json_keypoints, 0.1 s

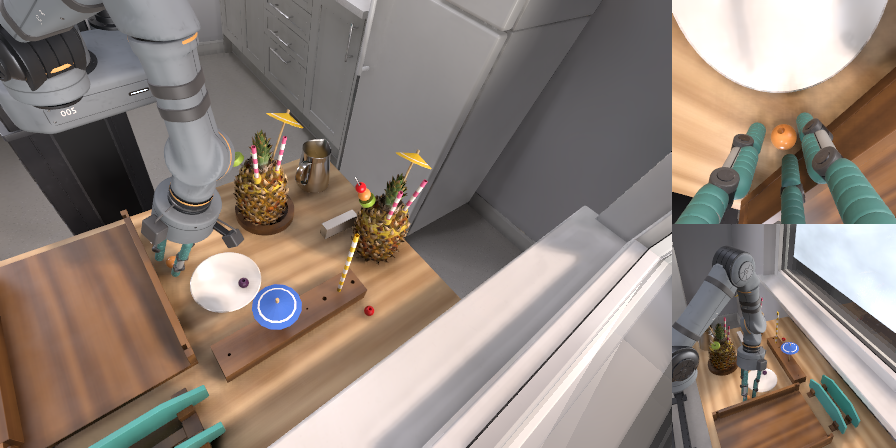R 428 -17 25, -24 -21 -95, 92 -35 -15, 36. Base. Camera 855 -128 638, -35 54 -77, 71 69 15
{"arm": {"points": [456.1, 8.6, 138.4, 402.0, -6.9, 28.8, 453.6, -26.6, 20.3]}, "base": [0.0, 0.0, 0.000]}

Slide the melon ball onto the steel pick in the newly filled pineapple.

{"arm": {"points": [454.9, 7.6, 133.6, 401.0, -7.9, 23.9, 452.6, -27.6, 15.5]}}
